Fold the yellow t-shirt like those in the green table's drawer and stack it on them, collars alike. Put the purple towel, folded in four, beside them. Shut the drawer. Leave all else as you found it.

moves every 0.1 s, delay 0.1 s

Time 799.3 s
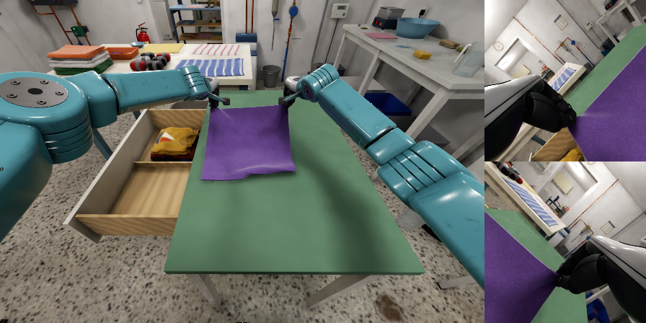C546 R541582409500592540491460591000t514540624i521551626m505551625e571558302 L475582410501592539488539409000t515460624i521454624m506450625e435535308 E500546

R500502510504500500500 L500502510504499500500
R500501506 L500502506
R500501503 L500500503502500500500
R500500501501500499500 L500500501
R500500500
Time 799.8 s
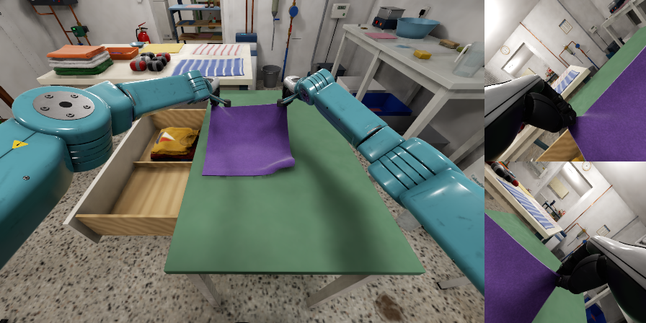C546 R541583413500590544491457590000t514540624i521551626m505551625e569557303 L475583414501590544489544411000t515460624i521454624m506450625e439538308 E500546

R500500500500500500500
R500500500
hold
hold
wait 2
R500499504503500500500 L500500503503500501500
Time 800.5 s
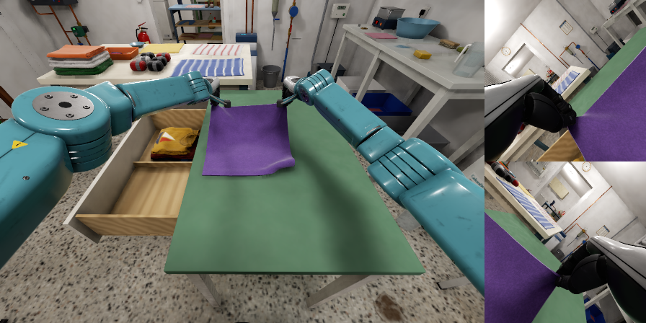C546 R541583413501590544491456590000t514540624i521551626m505551625e569557303 L476583414501590545489544411000t515460624i521454624m506450625e439538308 E500546

R500498507507500500500 L500499506506500501500
R500497510510500500500 L500499508509500500500
R500495512511500500500 L500498509511500500500
R500496513512500501500 L500499510512500500500
R500496513512499501500 L500499510512500500500
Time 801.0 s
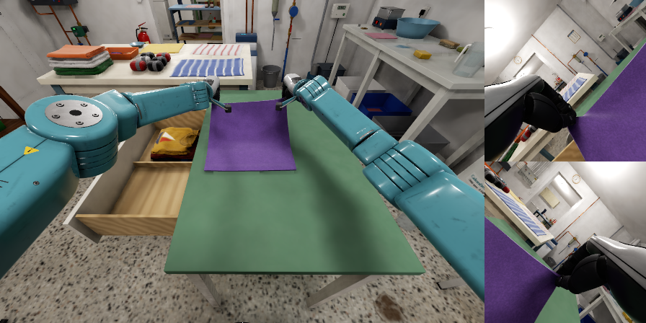C546 R541581419501581559491441581000t514540624i521551626m505550625e566559303 L475582419500581559489558420000t515460624i521454624m507450625e440542308 E500546

R500498510510499500500 L501499508509501500500
R499498506507500500500 L500499505506501500500
L500500502504500500500
R500499501
hold
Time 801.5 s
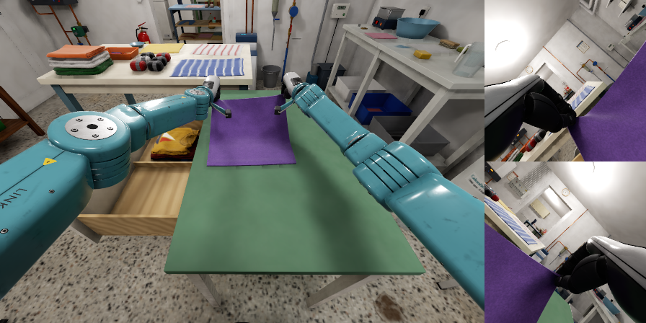C546 R541580423500574567491434574000t514540624i521551625m505550625e563559303 L476582422501574567488566426000t515460624i521454624m507450625e443547307 E500546

hold
hold
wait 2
R500500496 L500500496499500500500
R500501491498500500500 L500499490498500500500
R500501487497500500500 L499498485497500500500
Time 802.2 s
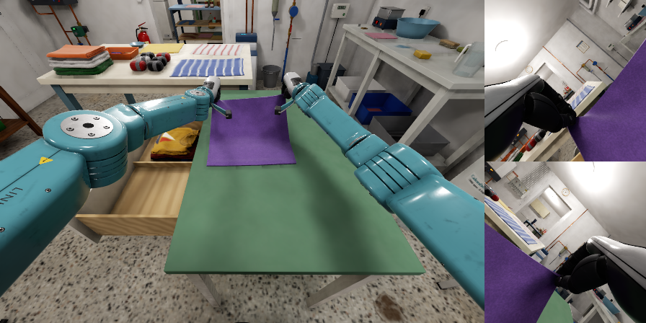C546 R541580421500575566491434575000t514540624i521551625m505550625e565561302 L476582420501575566488565425000t515460624i521454624m507450625e439545307 E500546

R500501484497500499500e521509494 L500498483497500500500e476484500
R501501483497500499500 L500499481496500500500
R501501483496500500500 L500499481496500500500
R500501484496500500500 L499499481496500500500
R500502484496500500500 L500500481496500500500
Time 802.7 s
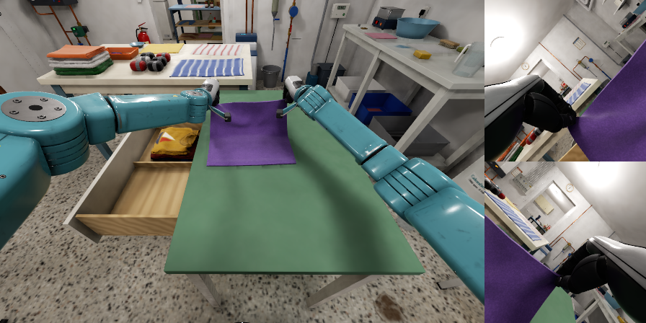C546 R541581412501579561491439579000t514540624i521551625m505550625e575566298 L476581409501579561488561421000t515460624i521454624m507450625e427538307 E500546

R500503483497500500500 L500501481497500500500
R500504482497500500500 L500503482497500500500
R500505482497500500500 L500504482497500500500e490492498
R500506483497500500500 L500505482497500500500
R501506483497500500500 L500506482497500500500
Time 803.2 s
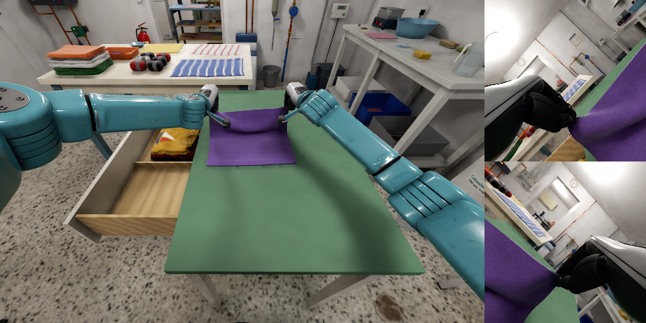C546 R541583402501582557491444582000t514540624i521551625m505550625e582570294 L476583399501582557488556418000t515460624i521454624m507450625e420534306 E500546

R500507482 L500507483497500500500
R500507483498500500500 L500508483497500500500
R500509484497500500500 L500509483t504472487
R500509484 L500509484498500500500
R500511484 L500511485e496501499
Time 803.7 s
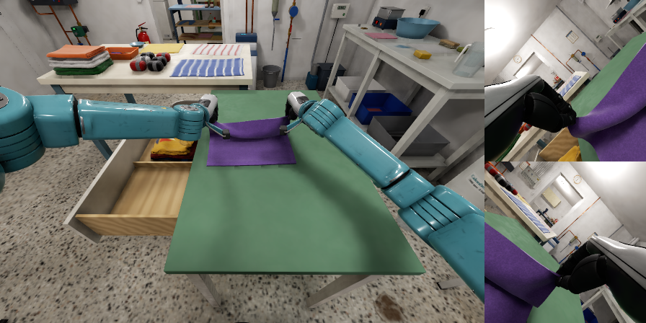C546 R541587393501585553491447584000t514540624i521551625m505550625e587575290 L475587390501585553488553416000t515460624i521454624m507450625e415535304 E500546

R500512485 L500512485
R500513486e508506491 L500513485
R500513486 L500514486
R500514486 L500514486
R499515487 L500514487
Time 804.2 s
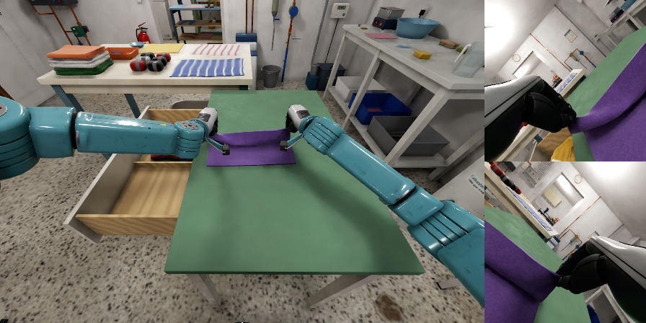C546 R541594385501584554491447584000t514540624i521551625m505550625e591580284 L475594382501585553488552416000t515460624i521454624m507450625e412538303 E500546

R500514487499500500500 L500514487
R500514488 L500515488
R500515489 L500516488e500507500
R500517489 L500516489
R500516490 L500515490
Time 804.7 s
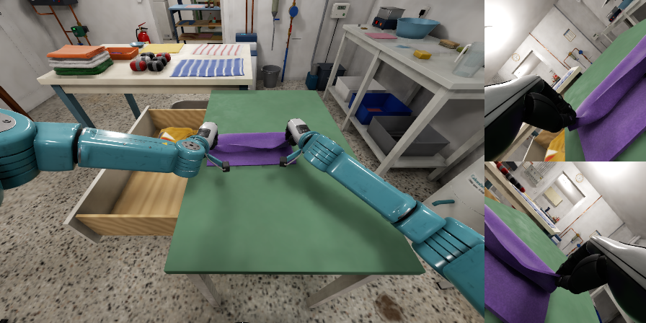C546 R541603378501585553491447585000t514540624i521551625m505550625e592585279 L475602375501585553488552416000t515460624i521454624m507450625e411542303 E500546

R500512492 L499512492
R500508495 L500508495
R500504498 L500504498
L500502499
hold
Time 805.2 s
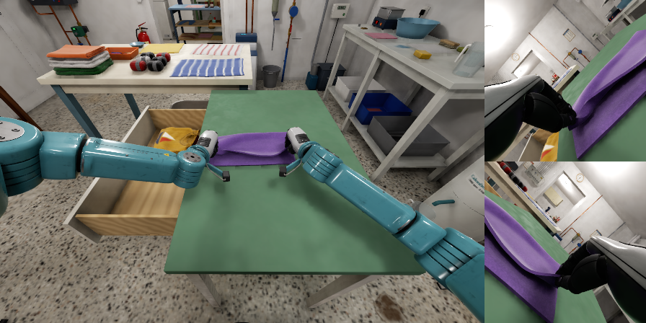C546 R541606376501585553491447585000t514540624i521551625m505550625e593587276 L475606373501585553488552416000t515460624i521454624m507450625e411545302 E500546

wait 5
R500501498499500500500 L500501498499500500500
R500503495497500500500 L500503496497500500500
R501505492495500500500 L500505495495500500500
R501505491494500500500 L500505494494500500500
R501506491494500500500 L499505493494500500500
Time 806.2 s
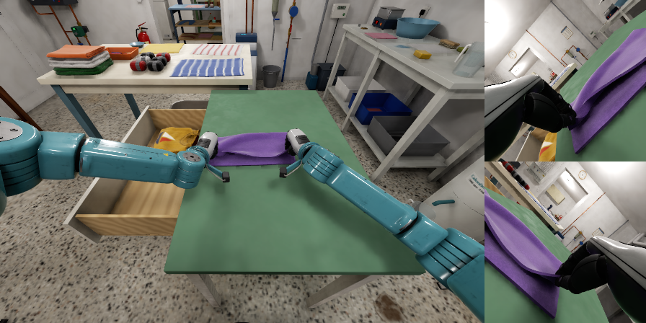C546 R541608373501588548491452587000t514540624i521551625m505550625e594586276 L475608371501588548488548413000t515460624i521454624m507450625e410544302 E500546

R501505492494500500500 L499505493494500500500
R501504493495500500500 L500505495495500500500
R500502496497500500500 L500503497
R500502498498500500500 L500501498499500500500
L500501499
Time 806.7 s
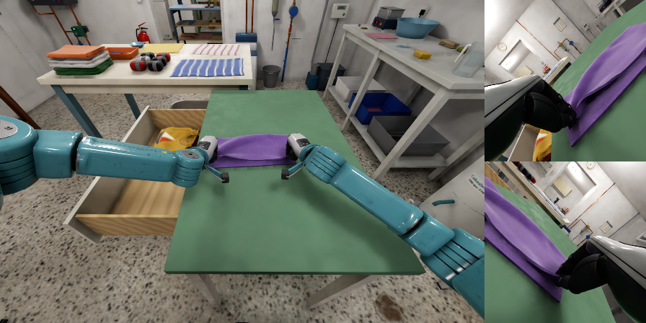C546 R541610369501591541491459591000t514540624i521551625m505550625e595586276 L475610368501591541488541410000t515460624i521454624m507450625e410544302 E500546

hold
hold
hold
R500500500498500500500i499482491m500491495 L500500500498500500500t504473488e502494501
R500499500497499500500t503519492i499489495m499496497 L500500499496500500500t503482492i499507496m498505496
R500499499t502502498i501506500m499507499 Lt501499498i500493500m499493499
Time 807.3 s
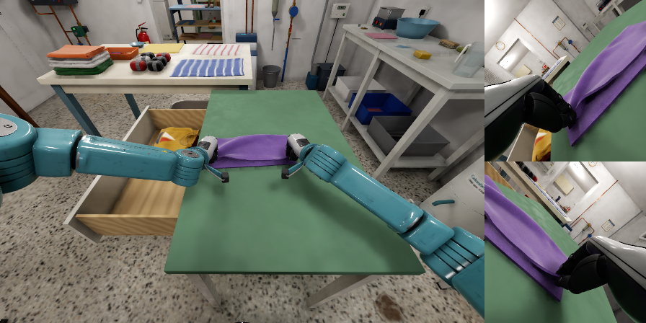C546 R541610369500592539490462592000t514540624i520551625m505550625e595585277 L475610367501592538488538408000t515460624i522453624m506450625e410542302 E500546

R501500499499500500500t501490500i501512500m499514500 L499500499t500511501i500485501m498489500
R501500499t501487500i501516500m500513500 L499499499t500514501i500485501m499487500
Rt501487501i500511500m500511501 Lt500513501i499486501m499488501
R500499499t500494501i500504500m500504501 L500500499t500505500i499493500m500494500
Rt500499500 L500500499m500499500
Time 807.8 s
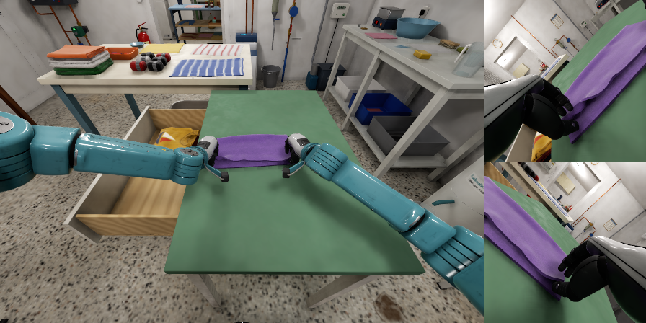C546 R541610369500593538490463592024t515527624i521567625m504567625e595585277 L474610367501593538488538408024t515473624i521435625m504433625e410542302 E500546

R500500499t500501500m500499500 L499500499t500499500
R501500499i500499500 L499500499
R501500499
hold
L500500500
hold
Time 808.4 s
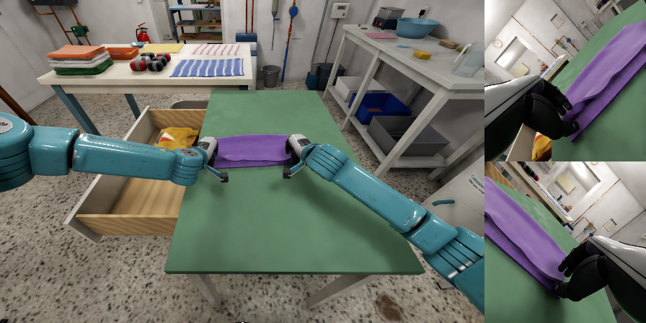C546 R542610368500593538490463592022t515528624i521565625m504566625e595585276 L474610366501593538488538408023t515472624i521434625m504435625e409542302 E500546

R500500499499500500500 L500500499499500500500
R500500497496500500500 L500500497496500500500
R500500494493500500500 L499499494492500500500
R500500491489501500500e502491507 L499499491489499500500
R501501489487501500500e502490508 L499500488487499500500
R501500487489500500500 L499500487489500500500
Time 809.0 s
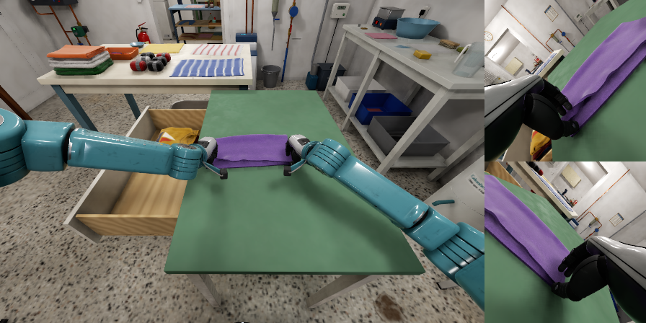C546 R542610365501597526491474596022t515528624i521565625m504566625e596582279 L474610363500597525489525404022t515472624i521434625m504435625e409538302 E500546

R501499486493500500500 L499500487493501500500i500501500
R502496487495499500500 L499497487495501500500
R503494489495498501500 L498494489496501500500
R504491494497498501500 L497490493497502500500
R505488496499497500500 L497488496499503500500e495488497
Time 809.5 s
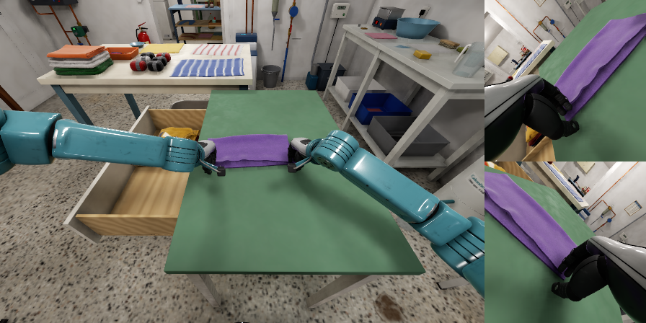C546 R543609358499599514490486598022t515528624i521565625m504566625e599580278 L473609356500599514487514402022t515472624i521435625m504435625e406535301 E500546

R505486498500496500500 L498486498500504500500
R506486498500496500500 L498487498500504500500
R505487498500497500500 L497486499500504499500
R505487498500497500500 L497486499500503499500
R505486498500496501500 L497487498500503500500
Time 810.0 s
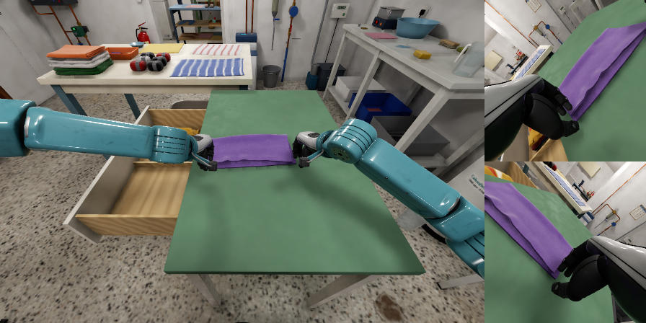C546 R545601356499599514483486598022t515528624i521565625m504566625e603576278 L472601355502599514480514403022t515472624i521435625m504435625e402529298 E500546

R506486498500496501500 L498487498500504500500
R506487498500497500500 L498486498500504500500
R504487498500497500500 L497487498499503500500
R503490498500497500500 L498490499499502500500
R503494499 L499493499500502499500
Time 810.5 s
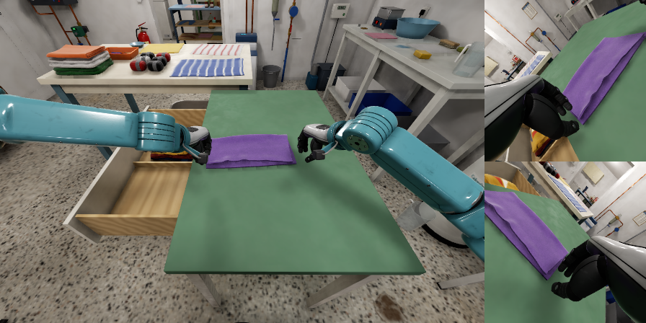C546 R548594355497599514477486596022t515528624i521565625m504566625e606572277 L470594354503599513475513404022t515472624i521435625m504435625e399525296 E500546

R502497500
L499499500500500500500
hold
hold
R496502506499500500500t500497500i500503500m500503500 L503502506499500500500t500503500i500496500m500497500e508496504
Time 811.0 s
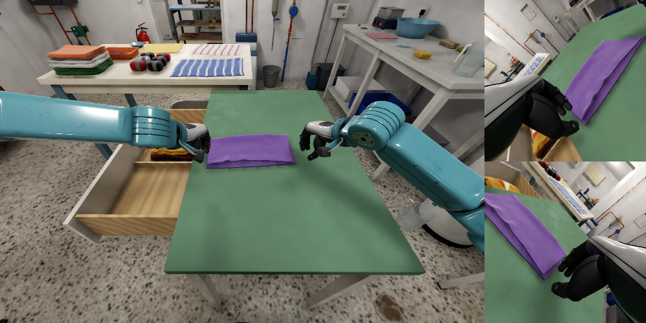C546 R549593355497599514476486596022t515528624i521565625m504566625e607572277 L470593353504599513473514405022t515472624i521435625m504435625e398525295 E500546

R493504512498500500500t500491500i500509500m500508500 L505505513498500500500t500509500i500491500m500491500e512498507
R490507518497500500500t500488500i500511500m500511500 L507507518498500501500t500512500i500488500m500489500
R488508522497500500500t500491500 L509508521497500501500t500509500
R487508523497500499500i500504500 L510508523497499501500i500496500
R487509523497500499500 L510509523497499501500
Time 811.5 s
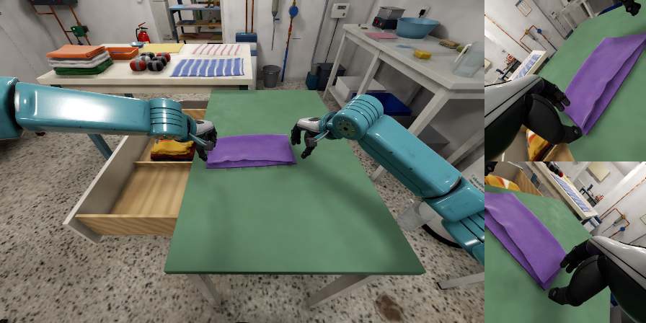C546 R543596364497600508476491597045t515517624i521577625m504577625e597572285 L474596363502600508474508404045t515483624i521423625m504423625e407525300 E500546

R487508523497500499500 L510509522497500501500
R487509522497501499500 L510509522498500500500
R487512520497501499500 L509512520498499500500
R486515518498501499500 L509515517498498501500e524509508
R486518515498502500500 L508518513498498501500
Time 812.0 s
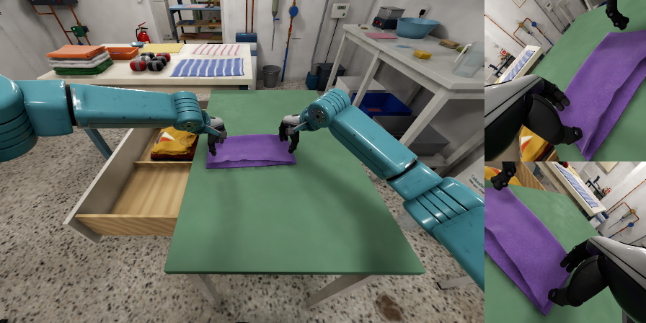C546 R536603376499600502477498597046t515516624i521577625m504577625e584570293 L480603374501600502475503403046t515484624i521423625m504423625e419531305 E500546

R487519511498503500500 L507519510498498500500
R490516507 L505517507498498500500
R493510505500501499500 L503511505
R497505502 L502504502
hold
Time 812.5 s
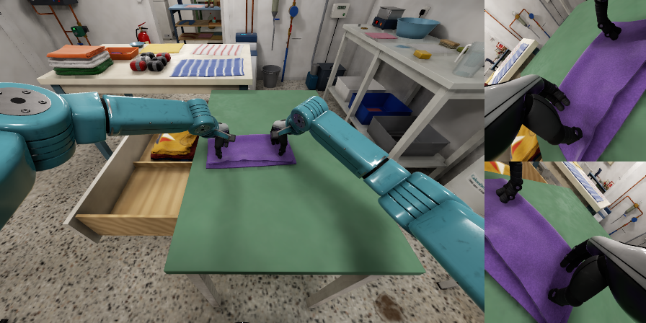C546 R532610380500600500480500598046t515516624i521577625m504577625e577571296 L482610377500600500478500403046t515484624i521423625m504423625e426536307 E500546

hold
R500501500 L500501500
R500503500 L500504500
R500505500 L500506500
R500506500 L500505500
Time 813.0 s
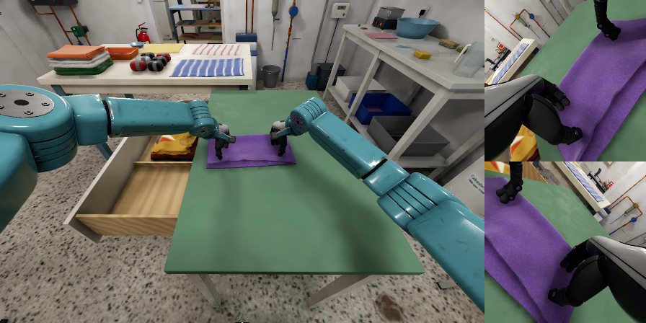C546 R532611380500600500480500598046t515516624i521577625m504577625e577571296 L482611377500600500478500403046t515484624i521423625m504423625e426537307 E500546

R500505500 L500504500
R500503500 L500503500
L500503500
L500502500
Lm500499501
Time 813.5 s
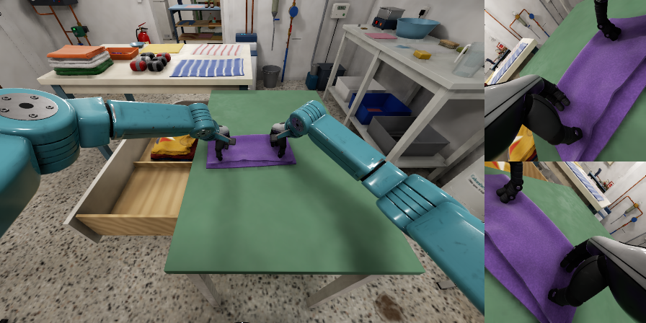C546 R532612380500600500480500598046t515516624i521577625m504577625e577572295 L482612377500600500478500403046t515484624i521423625m504423626e426538307 E500546

hold
Ri500501500
hold
Li500500501
R500501497 L500502497
R500501490 L500502491
R500501486 L500502486m500499500
R500502484 L500502485
R500502484 L499502485
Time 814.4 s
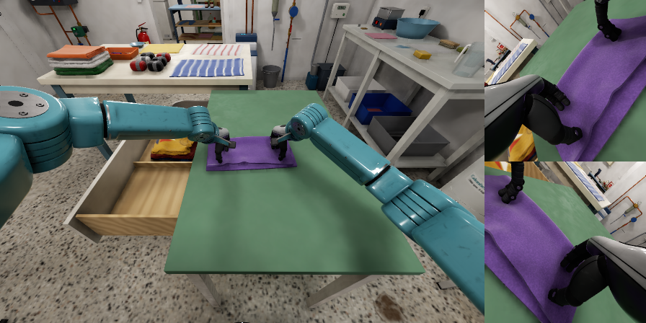C546 R532612374500600500480500598046t515517624i521578625m504577625e580574293 L482612373500600501478501403046t515483624i521422626m504422626e423537306 E500546

R500501484 L499502485i501501499
R500501485i500499500 L499502485
R500502485t500499500 L500502485m501501499
R500502484 L500502485
R500502484 L500502485t500501500
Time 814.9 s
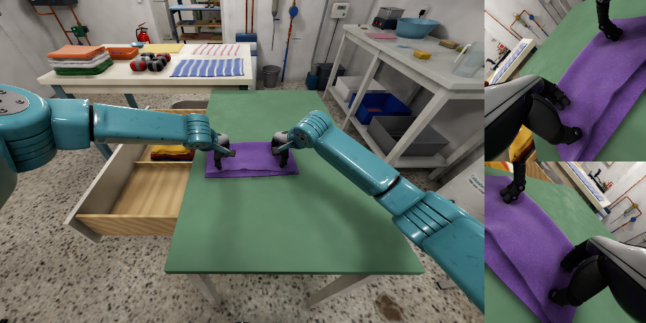C546 R531612366500600500480500598046t515517624i521578625m504578625e585577289 L482612365500600500478501403046t515483624i522423625m505422625e419535305 E500546

R500502484 L500502485i499500500
R500502485 L499502485
R500502485 L499502485t500502500
R500502484t500498501 L500502485m499501501
R500502484 L500502485
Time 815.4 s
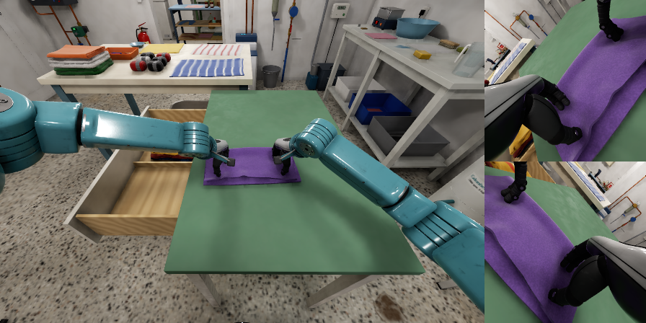C546 R531613358500600500480499598046t515517624i521578625m504578625e589580285 L482612357500600500478501403046t515483624i521423625m505422625e415535304 E500546

R501502484 L499502485
R500502484t501498500i500499500 L499502485
R500502484 L500502485t501502500i500501500
R500502484 L500502485
R500502484 L500502485
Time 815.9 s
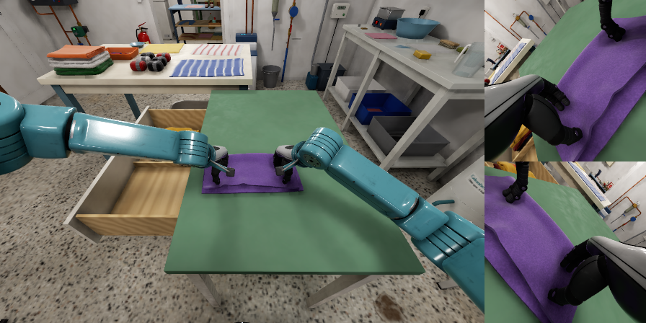C546 R531612349500600500480500598046t515517625i521577625m504577625e592582281 L482612350500600500478501403047t515484624i521423625m504423626e412535303 E500546

R500502484 L500502485
R500502485 L500502484t500501501
R500502485t500498500 L499502485i500500501
R500502484499500500500 L499502485
R500502484t500498500 L500502485
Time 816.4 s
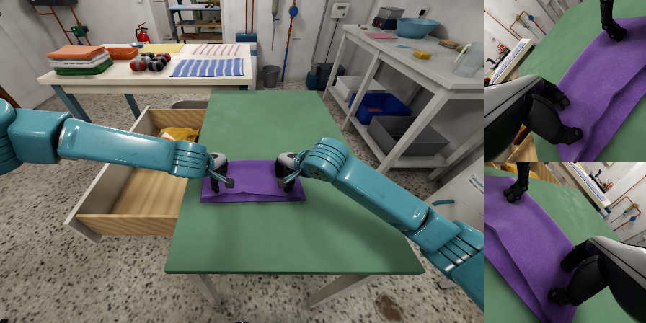C546 R531613341500600500480500598046t516516625i521577625m504577625e595584278 L482612342500600500478501403047t515484625i521423626m504423626e410535302 E500546

R500502484t500498500 L500502485t500501500
R500502488t500498499 L500502488
R500502494 L500502493i501500499m500501499
hold
Rt499498500
